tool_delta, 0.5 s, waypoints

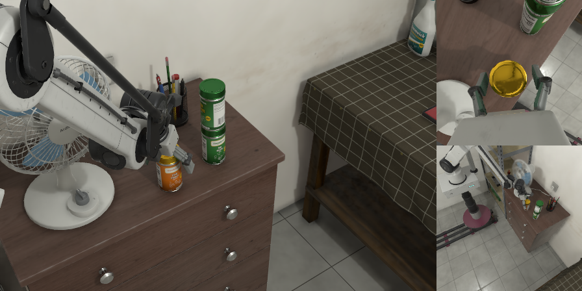R -127 886 923, 10 93 34, 96 0 -29, 95. Camera 955, -1 67 74, 100 1 0

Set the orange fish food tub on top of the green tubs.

R497500513500500501485
